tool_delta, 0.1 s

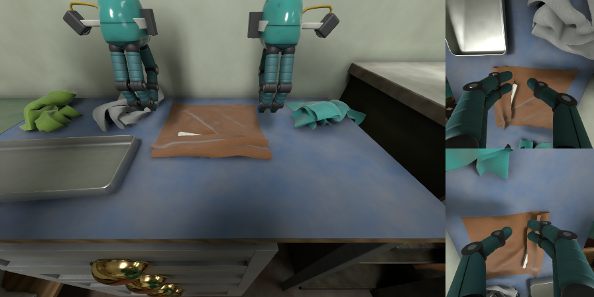R 86 142 295, 0 100 -7, 1 -7 -100, 25, tips 0 -21 145, 12 20 146, -12 20 146. L -145 140 296, 0 100 -5, 0 5 100, 24, tips 0 21 146, 12 -20 147, -12 -20 147. Base. Head 0 43. Camera 1050, 0 68 73, 100 0 0

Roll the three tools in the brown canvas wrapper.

R500500500500500500501t500500500i500500500m500501500 L498500500500500500504t500504500i500496500m500496500
